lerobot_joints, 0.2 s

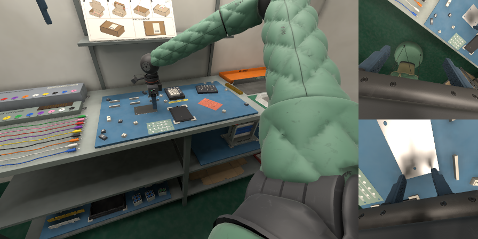R joints -44 133 29 106 114 -61 -28, 750 -398 41, 0 0 -100, 90 -44 0, 52. L joints 125 25 -87 97 -57 102 -103, 640 -28 436, 0 0 -100, 0 -100 0, 110. Torso joints 485. Base. Camera 129 -59 459, 62 -51 -60, -64 -77 0
{"right_j1.pos": -44.4, "right_j2.pos": 132.6, "right_j3.pos": 28.6, "right_j4.pos": 105.7, "right_j5.pos": 114.5, "right_j6.pos": -60.9, "right_j7.pos": -28.0, "right_grip.pos": 48, "left_j1.pos": 124.7, "left_j2.pos": 25.2, "left_j3.pos": -87.3, "left_j4.pos": 97.3, "left_j5.pos": -56.6, "left_j6.pos": 101.9, "left_j7.pos": -103.5, "left_grip.pos": 100, "t1.pos": 485.2, "forward.pos": 0.0, "left.pos": 0.0, "turn_left.pos": 0.0}

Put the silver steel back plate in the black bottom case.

{"right_j1.pos": -42.9, "right_j2.pos": 130.8, "right_j3.pos": 27.0, "right_j4.pos": 106.3, "right_j5.pos": 113.8, "right_j6.pos": -61.3, "right_j7.pos": -29.1, "right_grip.pos": 48, "left_j1.pos": 124.7, "left_j2.pos": 25.3, "left_j3.pos": -87.4, "left_j4.pos": 97.2, "left_j5.pos": -56.6, "left_j6.pos": 102.0, "left_j7.pos": -103.6, "left_grip.pos": 100, "t1.pos": 484.8, "forward.pos": 0.0, "left.pos": 0.0, "turn_left.pos": 0.0}
